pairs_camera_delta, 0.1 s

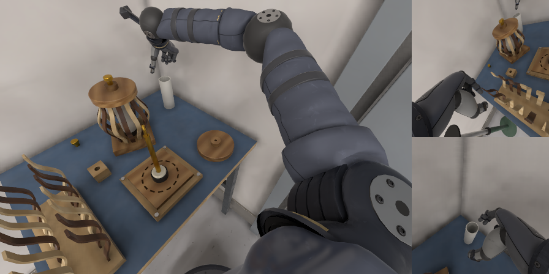R -182 -282 702, -34 53 77, 37 -68 63, 74, tips 15 2 124, 24 91 126, 6 91 125, -10 40 66, -21 40 59. L -437 75 283, 0 68 74, 33 70 -64, 11, tips 15 -29 124, 15 -65 125, 6 -44 74, -10 -40 66, -22 -39 60. Base. Camera 570, 0 -68 -73

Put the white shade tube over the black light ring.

R: position x=-5 y=-25 z=+32 rotation rx=+0.6 ry=+0.2 rz=+0.5 grip=+1 thumb thumb_x=+0 thumb_y=+0 thumb_z=+0 index index_x=+0 index_y=-1 index_z=+0 middle middle_x=+0 middle_y=-1 middle_z=+0 ring ring_x=+0 ring_y=+0 ring_z=+0 little little_x=+0 little_y=+0 little_z=+0 | L: position x=+0 y=+0 z=+0 grip=+1 thumb thumb_x=+0 thumb_y=+0 thumb_z=+0 index index_x=+0 index_y=-1 index_z=-1 middle middle_x=+0 middle_y=+0 middle_z=+0 little little_x=+0 little_y=+0 little_z=+0
